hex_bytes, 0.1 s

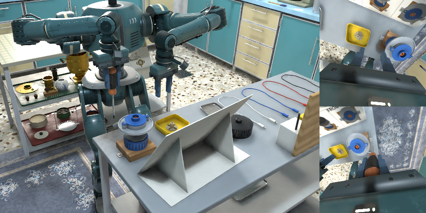R -151 500 980, 0 100 0, -81 0 -59, 29. L 27 597 1108, -1 100 -1, -71 -1 -70, 47. Base. Camera 822, 1 51 86, 100 -2 0

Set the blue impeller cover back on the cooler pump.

82B79983580B7FE772FFF8386DD7C98077F473391B800800800
